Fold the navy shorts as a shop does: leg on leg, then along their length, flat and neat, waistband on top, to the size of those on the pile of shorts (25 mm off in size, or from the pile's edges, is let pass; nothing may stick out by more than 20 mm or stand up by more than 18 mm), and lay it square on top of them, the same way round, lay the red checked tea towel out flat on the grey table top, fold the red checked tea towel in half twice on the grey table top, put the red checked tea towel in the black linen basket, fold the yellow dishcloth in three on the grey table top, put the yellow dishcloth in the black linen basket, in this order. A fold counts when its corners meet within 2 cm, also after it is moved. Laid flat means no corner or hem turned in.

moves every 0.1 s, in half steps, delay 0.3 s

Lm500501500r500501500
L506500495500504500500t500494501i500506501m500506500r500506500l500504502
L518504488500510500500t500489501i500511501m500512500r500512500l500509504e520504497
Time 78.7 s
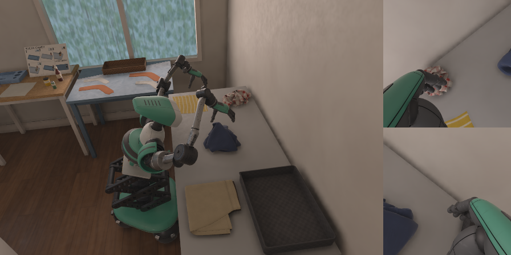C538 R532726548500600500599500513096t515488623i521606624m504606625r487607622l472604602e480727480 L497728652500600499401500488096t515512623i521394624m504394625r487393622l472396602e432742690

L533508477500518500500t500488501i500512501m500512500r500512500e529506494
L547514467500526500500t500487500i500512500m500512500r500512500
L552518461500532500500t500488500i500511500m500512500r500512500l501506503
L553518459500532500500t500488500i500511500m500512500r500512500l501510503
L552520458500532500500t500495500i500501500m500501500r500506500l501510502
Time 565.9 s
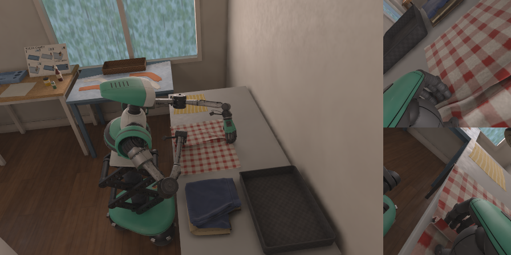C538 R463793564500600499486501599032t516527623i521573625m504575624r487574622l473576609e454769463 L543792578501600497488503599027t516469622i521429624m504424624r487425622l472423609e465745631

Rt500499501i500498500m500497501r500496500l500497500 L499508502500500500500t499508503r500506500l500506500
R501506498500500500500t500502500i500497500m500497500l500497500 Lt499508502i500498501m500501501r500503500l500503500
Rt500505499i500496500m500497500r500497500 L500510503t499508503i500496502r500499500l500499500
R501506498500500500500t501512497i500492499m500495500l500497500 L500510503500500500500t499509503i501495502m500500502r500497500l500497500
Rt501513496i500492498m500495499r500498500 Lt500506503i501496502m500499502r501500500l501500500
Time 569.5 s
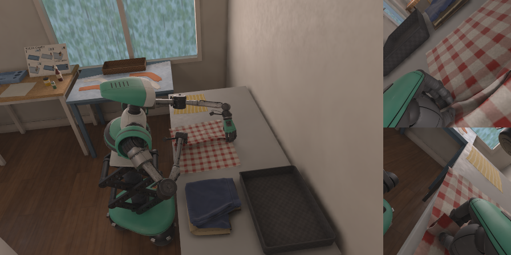C538 R463793564500600503486497599000t517545622i522557625m505553624r487551622l473553610e452769461 L543792578501600494487506599011t515464623i521439625m504437625r487436622l472437610e465745631

Lt500506501i500501500m500501500
hold
Li500501500
L502504501t501500500i500502499m500501499r500503500l500502500
L502500501502500501500t501500500i500499500m500498500r500499500l500499500
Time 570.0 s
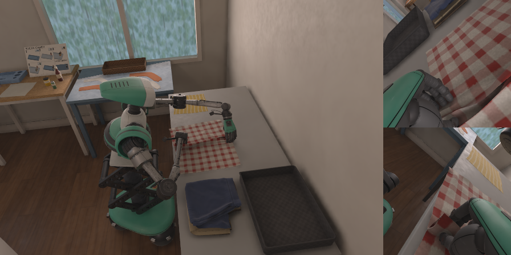C538 R463793564500600503485497599000t517545622i521557625m505553624r487551622l472552610e452769461 L543791578501600495487505599027t514476624i521433626m504434626r487434622l473433610e465745631

L502494501t501503500i500494500m500494500r500494500l500494500
L502490501t500504500i500491500m500491500r500491500l500490500
L502486501500502500500t500501500i500497500m500497500r500496499l500495500
L502486501t500504500i500494500m500495500r500494499l500494500
L502488501502500501500t500509500i500490500m500491500r500490500l500490500
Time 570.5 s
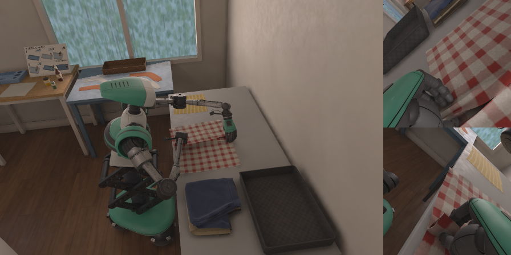C538 R463793564499600503485497599000t517545622i521557625m505553624r487551622l472552610e452769461 L543790578500600496487504599032t515478625i521431625m504431625r487431622l473429610e465744631

L500488503502500501500t500511500i500488500m500488500r500488500l500488500
L499490504l500492499
L499490509r500496500
L500492510
L501496506502500501500t500501500
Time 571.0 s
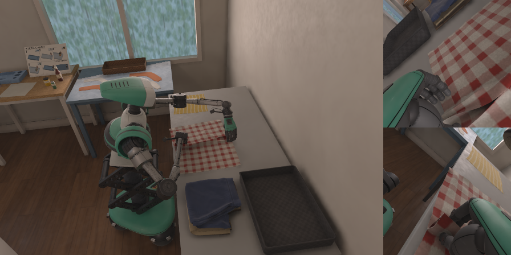C538 R463793564499600503485497599000t517545622i521557625m505553624r487551622l472552610e452769461 L543787579500600497487503599052t515486625i521419625m504419625r487419622l472416610e465743630

hold
hold
hold
L500506500t500497500i500503500m500503500r500503500l500503500
L499512502500498497500t501493500m500502500
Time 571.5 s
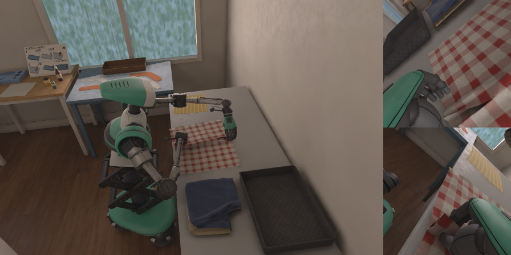C538 R463793564499600503485497599000t517545622i521557625m505553624r487551622l472552610e452769461 L543786580499600498488502599060t515491625i521416625m504416625r487415622l472413609e465742631

L499516502t500499500i500502500m500502500r500502500
L500516503t500495500i500503500m500502500
L500514500498498499500t500501500i500501500m500501500
L500512500
L500508503i500499500
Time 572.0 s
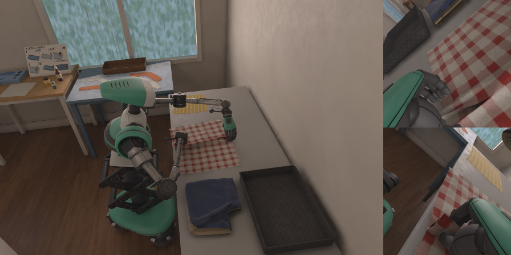C538 R463793564499600503485497599000t517545622i521557625m505553624r487551622l472552610e452769461 L543788580501600497487503599054t515487625i521418625m504418625r487418622l472416609e465744633

hold
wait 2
L500502500
L500506500
L500508500
L500508500
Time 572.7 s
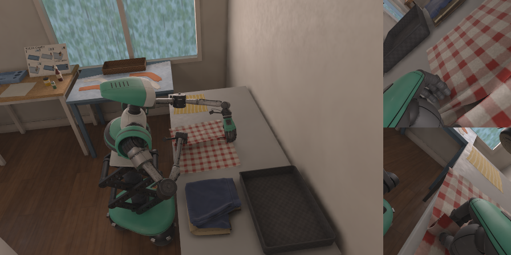C538 R463793564499600503485497599000t517545622i521557625m505553624r487551622l472552610e452769461 L543790580501600497486503599053t515487625i521419625m504419625r487418622l472416609e464745633

L500508500
L500510500
hold
L502510501
hold
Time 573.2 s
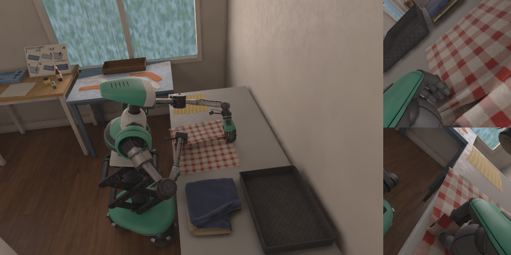C538 R463793564500600503485497599000t517545622i521557625m505553624r487551622l472552610e452769461 L543791580501600497486503599053t515488625i521419625m504419625r487418622l472416609e464746633

hold
hold
L502508501
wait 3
L502508501500500500500
Lt500496500i500502500m500501500r500505500l500505500
Lt501487498i500507499m500504499r500507500l500506500
L502510501499500502500t501478497i500511499m500506499l500505500
Lt501478496i500511499m500507499r500504500l500504500
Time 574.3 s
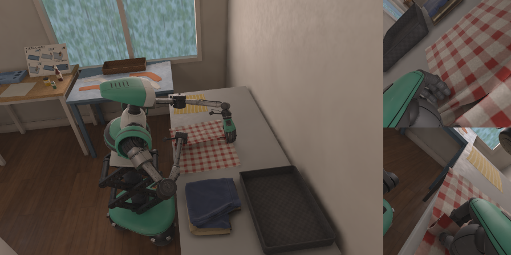C538 R463793564500600503485497599000t517545622i521557625m505553624r487551622l472552610e452769461 L543791580502600498486502599054t515488625i521419625m504419625r487418622l472416609e464746633

L500508500t501484497i500510499m500507500r500505500l500505500
Lt500496499i500506499m500506500r500507500l500507500
Lt500501501i500503500m500503500r500505500l500505500
Lt499508503i500498501m500500501r500501500l500501500
L500508503t499511503i500496501r500498500l500498500
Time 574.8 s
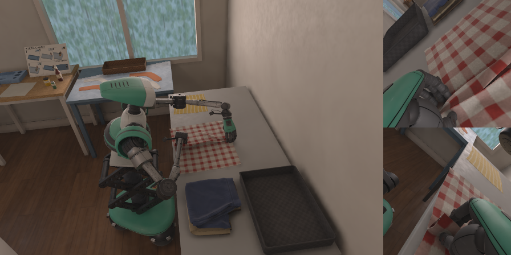C538 R463793564500600503485497599000t517545622i521557625m505553624r487551622l472552610e452769461 L543792580501600497486503599021t516465621i521431624m504427624r487426622l472424609e464746633

L500510503t499511502
L502510501500500500500t500505501i500497501m500499501r500502500l500502500
Lt500498500i500501500r500505500l500505500
L500510503499500502500t501489498i500506499m500502500
Lt502480494i500511498m500505499
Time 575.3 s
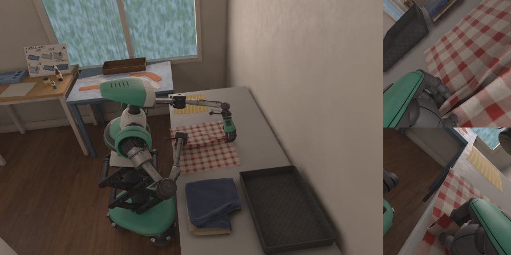C538 R463793564500600503485497599000t517545622i521557625m505553624r487551622l472552610e452769461 L543792580501600497486503599027t515472623i521431625m504429625r487429622l472427609e464746633

Lt503476491i500513497m500507498
L500510503500500500500t502482493i499511497m500506499r500502500l500502500
Lt501488495i499509497m500505499r500503500l500503500
L500508503500500500500i499510497m500505499r500503500l500503500
L502510501499500502500t501488495i500511497m500505499r500503500l500503500
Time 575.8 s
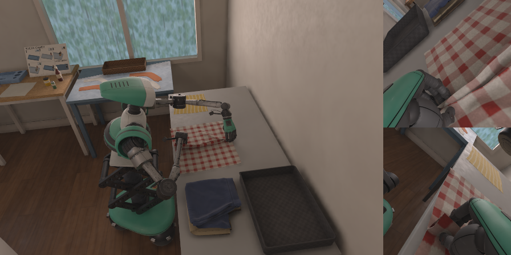C538 R463793564499600503485497599000t517545622i521557625m505553624r487551622l472552610e452769461 L543792580501600496486504599004t517456619i521439623m504434624r487434622l472432609e464746633

Lm500505499
L500510503500500500500t502487495i500511497m500505499r500502500l500502500
L500510503500500500500i499512496r500502500l500502500
Lt501486494m500506498r500502500
Li499513496l501502500
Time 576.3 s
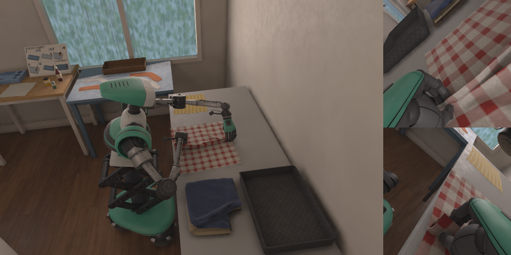C538 R463793564500600503485497599000t517545622i521557625m505553624r487551622l472552610e452769461 L543792580501600494486506599002t517454619i521439624m504436624r487438622l472436609e464747633

hold
Lt502486493r500501500
Lt502485493i500514495m501506498
hold
hold
Lr500501500l500501500
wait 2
L502510501t501488494i500512496r500499500l500499500
L502508501t499500500i500505499m500502500r500496500l499496500
L502506501t499514504i500497501m500497501r500492500l500492500
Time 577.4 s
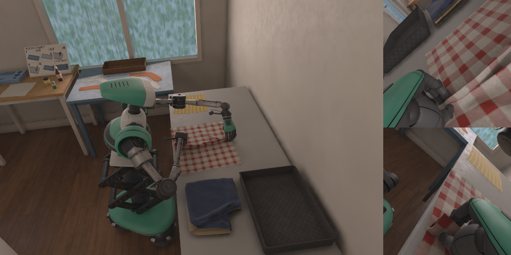C538 R463793564500600503485497599000t517545622i521557625m505553624r487551622l472552610e452769461 L543792580502600494486506599001t517454620i521439625m504437624r487442622l473440609e464747634

L500504500t498519504i500494501m500496501r500492500l500492500
L500502500503500502500t499520504i500493501m500495501
L502500501t499513502i500493501m500495501
L502502501t500510501i500497500m500498500l500499500
Li500500499
Li500501500m500501500
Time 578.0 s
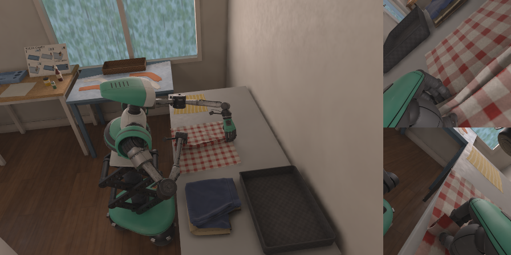C538 R463793564499600503485497599000t517545622i521557625m505553624r487551622l472552610e452769461 L543791580501600495486505599025t515473624i521432626m504432625r487433622l472431609e464746633

Li500501500
Lt500499500i500501500r500503500l500503500
L500500500r500502500l500502500
L501496498i500499500m500499500r500499500l500499500
L501490498i500498500r500496500l500496500
L502484497m500498500
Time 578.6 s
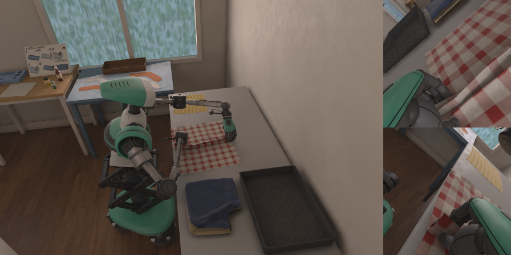C538 R463793564499600503485497599000t517545622i521557625m505553624r487551622l472552610e452769461 L543791580500600495486505599028t515476624i521433625m504432625r487434622l472432609e464746633

L501482496503500500500m500499500
L501482496
L501482496
L502482494
L501484496
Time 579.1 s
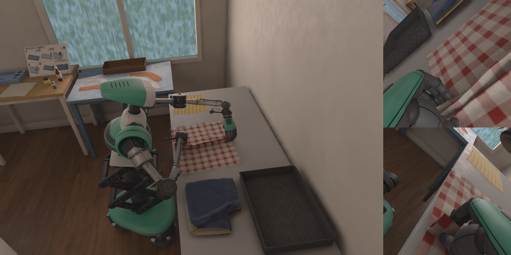C538 R463793564499600503485497599000t517545622i521557625m505553624r487551622l472552610e452769461 L543788580501600496486504599029t515475624i521431625m504431625r487431622l472429609e464745632

L502488497502500501500
hold
hold
hold
hold
